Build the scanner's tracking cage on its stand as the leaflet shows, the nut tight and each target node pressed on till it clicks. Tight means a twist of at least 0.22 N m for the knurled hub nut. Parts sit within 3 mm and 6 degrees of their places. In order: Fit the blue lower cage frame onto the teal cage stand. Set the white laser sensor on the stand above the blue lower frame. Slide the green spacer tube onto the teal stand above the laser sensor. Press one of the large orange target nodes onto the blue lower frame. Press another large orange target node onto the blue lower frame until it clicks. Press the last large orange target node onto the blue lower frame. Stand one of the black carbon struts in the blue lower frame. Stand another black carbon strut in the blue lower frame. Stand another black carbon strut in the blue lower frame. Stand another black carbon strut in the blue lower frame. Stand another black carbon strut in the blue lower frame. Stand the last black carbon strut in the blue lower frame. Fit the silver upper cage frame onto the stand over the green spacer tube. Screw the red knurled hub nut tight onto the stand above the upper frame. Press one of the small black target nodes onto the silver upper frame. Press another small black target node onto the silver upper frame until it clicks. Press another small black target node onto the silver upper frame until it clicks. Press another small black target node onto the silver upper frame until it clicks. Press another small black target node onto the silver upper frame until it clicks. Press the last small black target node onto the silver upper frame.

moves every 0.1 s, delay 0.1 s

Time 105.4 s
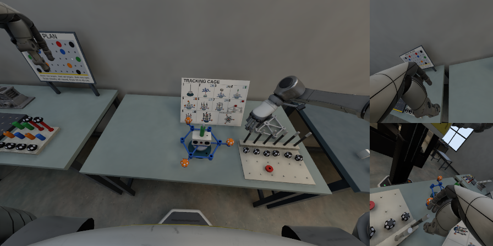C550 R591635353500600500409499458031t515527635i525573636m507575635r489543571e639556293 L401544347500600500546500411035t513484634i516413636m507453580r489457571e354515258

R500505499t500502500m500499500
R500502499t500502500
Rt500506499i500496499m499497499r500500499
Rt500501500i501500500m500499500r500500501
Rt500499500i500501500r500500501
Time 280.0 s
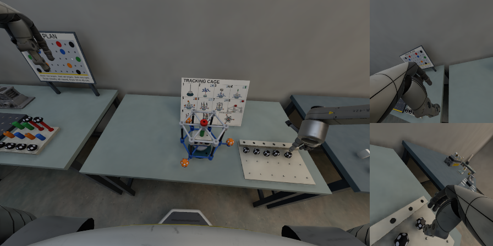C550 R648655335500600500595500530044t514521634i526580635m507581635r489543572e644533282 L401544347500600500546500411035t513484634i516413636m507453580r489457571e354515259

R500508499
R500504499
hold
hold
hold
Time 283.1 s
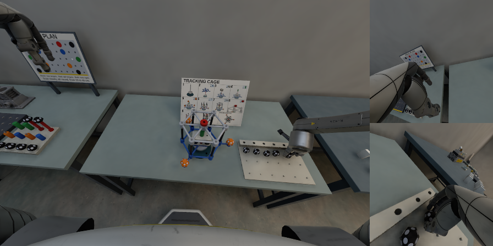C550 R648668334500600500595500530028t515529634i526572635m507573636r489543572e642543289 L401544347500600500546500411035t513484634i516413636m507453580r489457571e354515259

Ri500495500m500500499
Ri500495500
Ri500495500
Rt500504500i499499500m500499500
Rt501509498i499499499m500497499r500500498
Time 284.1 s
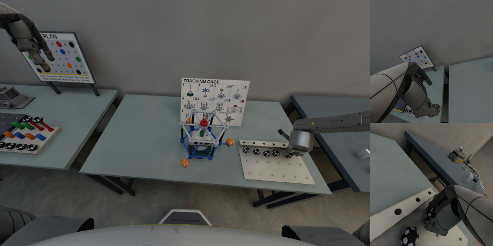C550 R648667334500600500595500530024t515529634i525567635m507572635r490543568e642541287 L401544347500600500546500411035t513484634i516413636m507453580r489457571e354515259

R487466498t500510498i500495499m500494498r500500497e502478492
R475461498500499500500t500511497r500501497e501475492
R465462498500498500500t500513497m500494498r500501497e499478495
R457465497499497500500t501514496i499494498m500493498r500501497e496482501
R452469497499496500500t501514496m499492497e493485507
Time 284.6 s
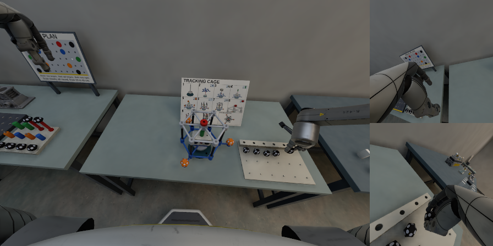C550 R637650334500600501595500532023t515530634i526566635m507572635r489544563e643530284 L401544347500600500546500411035t513484634i516413636m507453580r489457571e354515259

R450473497499496500500t500514496r500501498e490488513
R448477497500497501500t500514496r499502499e487491518
R448478497500497501500t500514496
R447478497499496500500t500513497
R448477498499496500500t500513497
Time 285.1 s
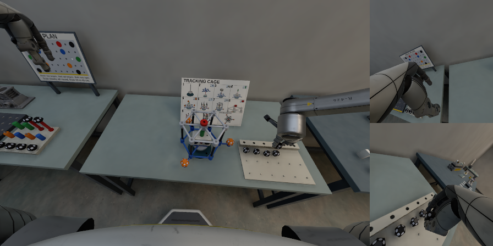C550 R611637333500600501593500537022t515530634i526565635m506572635r489547560e637525292 L401544347500600500546500411035t513484634i516413636m507453580r489457571e354515259

R448478498499497500500t500513497
R448478499500497500500t500514497e472492531
R448479500500496500500t500514497e468491532
R448478502500496501500t500514496e465491530
R448478503499496501500t500514496
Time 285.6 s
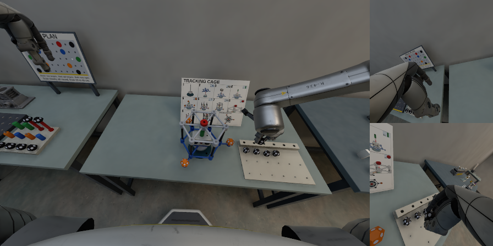C550 R584626333500600501590499544022t515530634i526565635m506572635r489547560e622520307 L401544347500600500546500411035t513484634i516413636m507453580r489457571e354515259

R448478504499496501500t500514496
R449478506500496500500t500514496
R450478507500497500500t499514496
R450478508500497501500t499514496
R450478509500496501500t499514496
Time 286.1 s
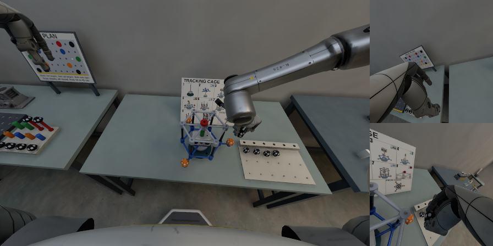C550 R557614336501600500587499549022t515530634i526565635m506572635r489547560e603516319 L401544347500600500546500411035t513484634i516413636m507453580r489457571e354515259

R451478510500496501500t499514496e459489514
R451478511500496501500t499514496
R451478512500496501500t499514496
R452478512500496500500t499514496
R453479513500497500500t499513496
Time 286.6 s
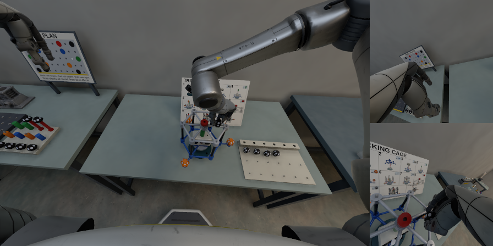C550 R531603343500600500584500555022t515530634i526565635m506572635r489547560e582510325 L401544347500600500546500411035t513484634i516413636m507453580r489457571e354515259

R453482513500497501500t499513496
R453486512500496501500t499514496
R456493512501496501500t499514497
R459502511501497501500t498514497
R467513509501497501500t498514497
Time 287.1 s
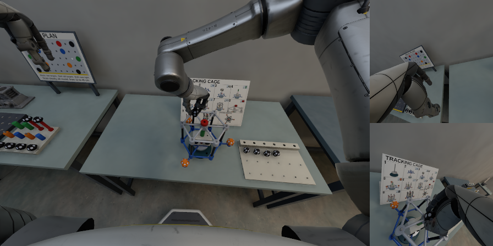C550 R507596350500600499580500560022t515530634i526565635m506572635r489547560e562511328 L401544347500600500546500411035t513484634i516413636m507453580r489457571e355515259

R477523506t498514496
R488526503t498514496
R496522501t498514496
R501514499t498514496
R502507498t497509497i499497499m501494498
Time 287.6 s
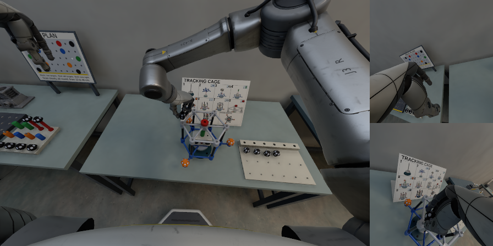C550 R498607352500600500579500561022t515530634i526565635m506572635r489547560e554519330 L401544347500600500546500411035t513484634i516413636m507453580r489457571e355515259

Rt497509497
R501500499t497509497
Rt497510497
Rt497510498
Rt497510498
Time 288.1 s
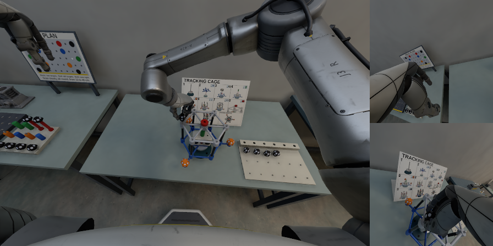C550 R498608352500600500579500561023t515530634i526565635m507572635r489547560e554519331 L401544347500600500546500411035t513484634i516413636m507453580r489457571e355515259

Rt497510498
Rt497510497
R502499498t497510497
Rt497510497
Rt497510498
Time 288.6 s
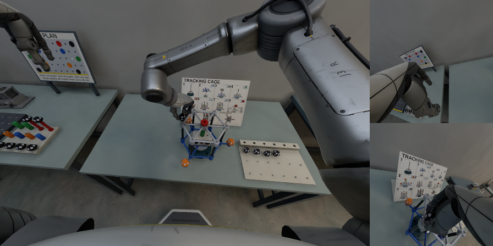C550 R498608352500600500579500561023t515530634i526565635m507572635r489547560e554519331 L401544347500600500546500411035t513484634i516413636m507453580r489457571e355515259

R502499499t497510498
Rt497510498
R501500498t497510497
R500503498499499499500t497510497
R500506497t497510497
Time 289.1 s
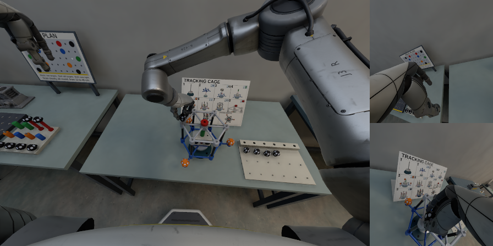C550 R498608352500600500579500561023t515530634i526565635m507572635r489547560e554520331 L401544347500600500546500411035t513484634i516413636m507453580r489457571e355515259

R500508498500500499500t497510498
R501508498t497510498
R501506499t497510498
R501503499t497510497
Rt497510497
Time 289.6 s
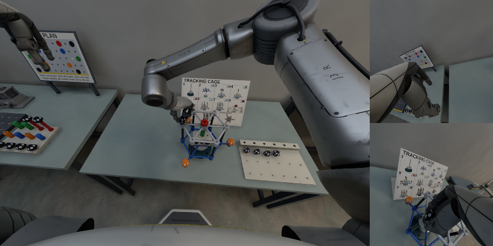C550 R498612352501600499579499562023t515529634i526565635m507572635r489547560e552522331 L401544347500600500546500411035t513484634i516413636m507453580r489457571e355515259

Rt497510497
Rt497510498
Rt497510498i499498499
R501500498t497513497i499496499m499493498
R501502498t499523493i498491498m499488496r500499501
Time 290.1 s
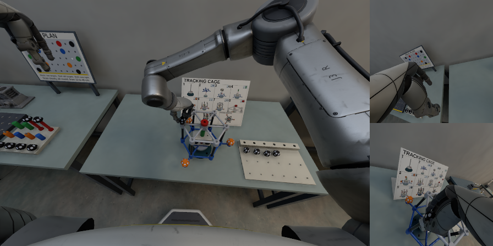C550 R498612352501600500579499562023t515530634i526566635m507572635r489547560e552522331 L401544347500600500546500411035t513484634i516413636m507453580r489457571e355515259

R501504499t500532488i498486495m499484493
R501506499t500531488m500483493
R502506499t500531488i498486495r500501499
R502508499t501535485i497485494m499481492
R502510499t502539483i496483493m498479491
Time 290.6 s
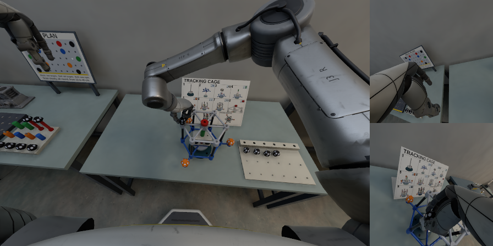C550 R498614352501600500579499562020t515531634i526564635m507571634r489546561e552523332 L401544347500600500546500411035t513484634i516413636m507453580r489457571e355515259

R502510499t506543479i495480491m498478490
R502510499t506543479m499478491
Rt506543479
Rt506543479
Rt506543479
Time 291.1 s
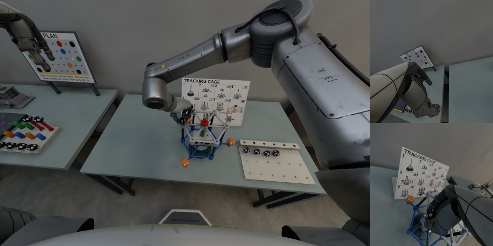C550 R498614353501600500578499562020t515531633i524564634m505571634r489547560e552523332 L401544347500600500546500411035t513484634i516413636m507453580r489457571e355515260

Rt506543479
Rt504534486i499485494m501484494
R503506498t501512497i500495498m501494498
R503502498t500499500i499500500m499500500
R503500498i499501500m499500500
R503498498i499501500m500501500
R502497497t500501500i500501500m500501500
R502497497t500499499i500503500m500503500
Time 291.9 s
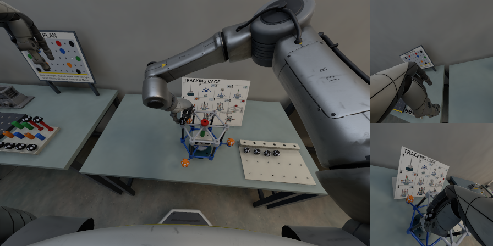C550 R498614352501600499579500562025t515528634i524566635m505573634r489547560e552523331 L401544347500600500546500411035t513484634i516413636m507453580r489457571e355515258

Rt499495499i500510500m500507500r500499503
Rt499491500i501515500m501510501r501497506
Ri501513500m502508501r501497507
Rt499497501i501505501m502503501r500498507
hold
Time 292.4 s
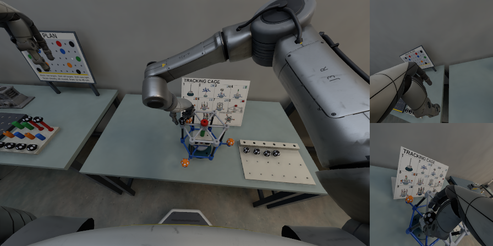C550 R498614352501600500579499562047t513519634i525582635m506583635r489543568e552523332 L401544347500600500546500411035t513484634i516413636m507453580r489457571e355515259

Rt500501500i501498500m501498500r500500503
R501494499t500501500m500498500
R502486499500501500500
R506478498500504500500
R513471497500510500500
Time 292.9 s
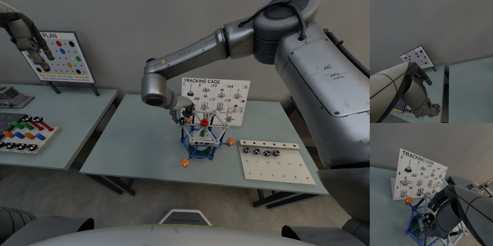C550 R499609352501600500580499560044t514521634i526580635m507581635r489543571e553520331 L401544347500600500546500411035t513484634i516413636m507453580r489457571e355515259

R523471496500518500500e514484496
R532477495500525500500e518487497
R539487495499531500500e518487496
R543494495499534500500e521493497
R543500494500535500500e526502499
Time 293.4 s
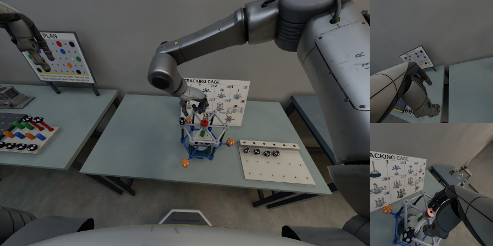C550 R514599350500600499598500519044t514521634i526580635m507581635r489543571e563512329 L401544347500600500546500411035t513484634i516413636m507453580r489457571e355515259

R544505493500535499500e529508501
R544507494499535499500e527502498
R544509494499535500500e528503497
R543510494500535500500e534508496
R544510493500535500500e538511495
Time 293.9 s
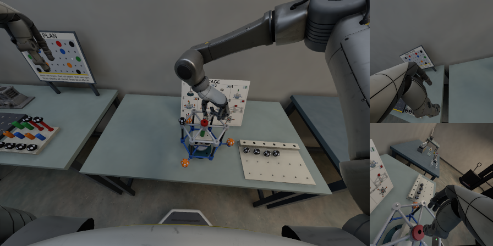C550 R536603347500600500591500458044t514521634i526580635m507581635r489543571e580514327 L401544347500600500546500411035t513484634i516413636m507453580r489457571e354515258

R544510494499535500500
R544510494499535500500
R543510494500535500500
R543510493500534500500
R543510493500534500500
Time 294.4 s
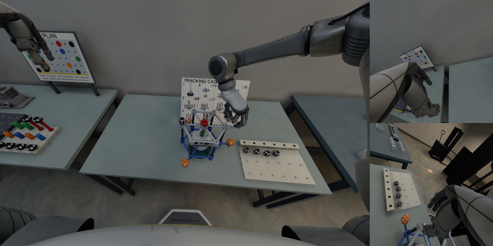C550 R558608344500600500548500412044t514521634i526580635m507581635r489543571e602520321 L401544347500600500546500411035t513484634i516413636m507453580r489457571e354515258

R543509493500534500500
R543509494500535500500
R543510494500534500500
R543512494500534500500
R542515494500534500500
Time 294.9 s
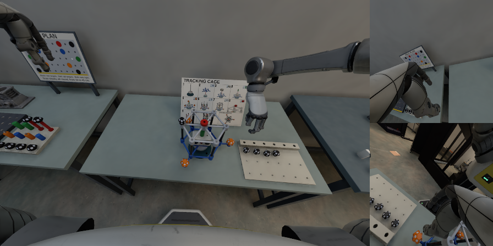C550 R579614341500600500488500401044t514521634i526580635m507581635r489543571e623525308 L401544347500600500546500411035t513484634i516413636m507453580r489457571e354515258

R541519494500534500500
R540524493500532500500
R537528494501529500500
R532532495501526500500
R525535496501521500500
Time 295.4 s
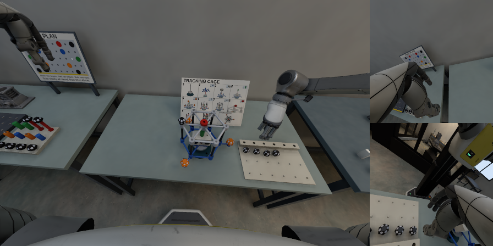C550 R599627339500600500437500422044t514521634i526580635m507581635r489543571e637534294 L401544347500600500546500411035t513484634i516413636m507453580r489457571e354515259

R519537497500516500500
R513537498501512500500
R509537498501508500500
R505536498501505500500e497521506
R502535498e494520510
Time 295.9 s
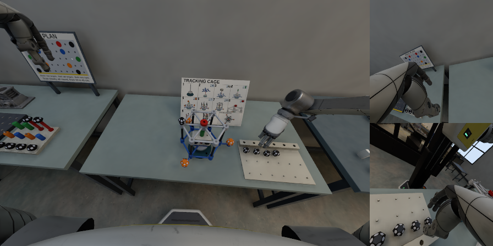C550 R606647338500600499422499437044t514521634i526580635m507581635r489543571e639545293 L401544347500600500546500411035t513484634i516413636m507453580r489457571e354515259

R501530499501501500500
R500522499
R500513498
R499506499
hold
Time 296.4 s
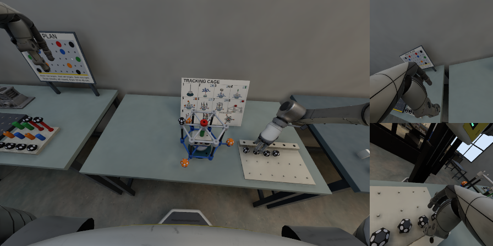C550 R606658338500600499422499438044t514521634i526580635m507581635r489543571e637551295 L401544347500600500546500411035t513484634i516413636m507453580r489457571e354515258

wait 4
R499499499
hold
hold
hold
R499506498
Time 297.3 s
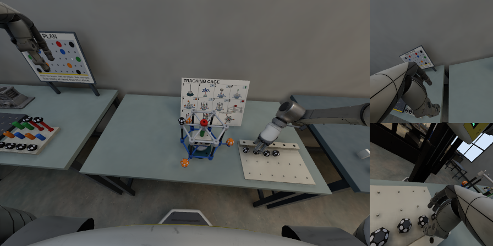C550 R606658338500600500422500438044t514521634i526580635m507581635r489543571e637551295 L401544347500600500546500411035t513484634i516413636m507453580r489457571e354515259

R499513498
R500519498
R500520499
R500517498
R499511499
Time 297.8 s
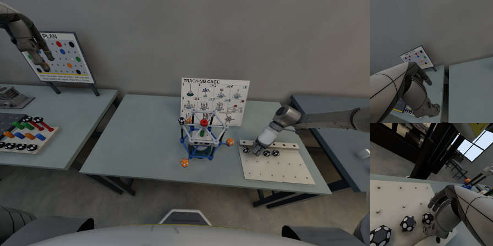C550 R606666338500600499422499438044t514521634i526580635m507581635r489543571e635558297 L401544347500600500546500411035t513484634i516413636m507453580r489457571e354515258

R499506499
hold
R500500499
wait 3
Rt501503500i500497500m500497500
Rt501505500i500496500m500495500
Ri500496500m500495500
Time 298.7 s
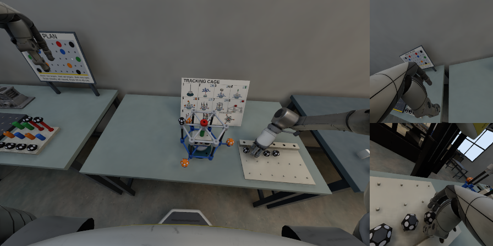C550 R606668338500600500422500438040t514522634i526579635m507579635r489543571e635559297 L401544347500600500546500411035t513484634i516413636m507453580r489457571e354515259

Rt501504500i500496500m500495500
Rt501504500i500496500m500495500
Rt501504500i500496500m500495500
Rt501504500i500496500m500495500
Rt500499500i500496500m501500500
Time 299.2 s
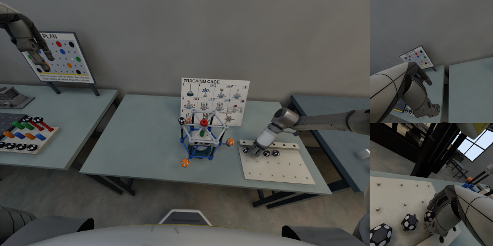C550 R606668338500600500422500438028t515528634i526572635m507572636r489543571e635559297 L401544347500600500546500411035t513484634i516413636m507453580r489457571e354515259

Ri500496501m500501500
Ri500496500
Ri500495500
Ri500493500
Rt500503500i500499500m500498500
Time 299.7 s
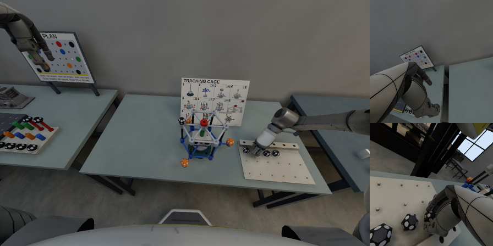C550 R606668338500600500422500438027t515526634i526566636m507573636r489543571e635559297 L401544347500600500546500411035t513484634i516413636m507453580r489457571e354515259

Rt501507499i499499499m500496499r500500499
Rt501508498i499499498r500500497
Rt500507498i499497498m500496498
R500495499t500507499i499496499m500495498r500500497
R500487499t500509498r500500497
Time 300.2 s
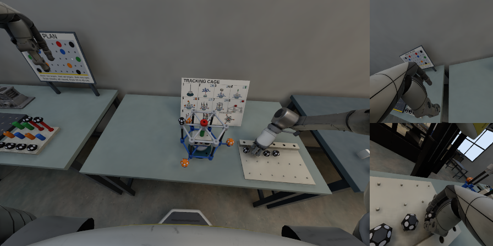C550 R606668338500600500422500438023t515528634i525565635m507571635r489543568e635559297 L401544347500600500546500411035t513484634i516413636m507453580r489457571e354515259

R500475500t500509498m500495498r500500497
R500463499t500511498i500495499m500494498r500500497
R499453499t500511498m500493498r500501497
R497447500t500512497i499494498r500501497
R492445502t500514497m500492497e503468494
